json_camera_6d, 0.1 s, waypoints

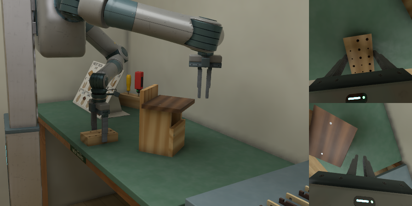R 201 -33 1525, -3 97 24, 100 5 -7, 20. L -256 152 1713, -3 97 24, 54 22 -81, 100. Base. Camera 599, 3 -97 -25
{"right": {"position": [0.201, -0.033, 1.525], "rotation": [0.080, -0.240, 0.967, 0.996, 0.047, -0.070], "gripper": 0.020}, "left": {"position": [-0.256, 0.152, 1.713], "rotation": [0.838, -0.108, 0.535, 0.545, 0.222, -0.809], "gripper": 0.100}, "base": [0.000, 0.000, 0.000]}

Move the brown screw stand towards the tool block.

{"right": {"position": [0.201, -0.033, 1.526], "rotation": [0.073, -0.242, 0.967, 0.997, 0.049, -0.063], "gripper": 0.020}, "left": {"position": [-0.256, 0.151, 1.712], "rotation": [0.834, -0.113, 0.540, 0.551, 0.223, -0.804], "gripper": 0.060}, "base": [0.000, 0.000, 0.000]}
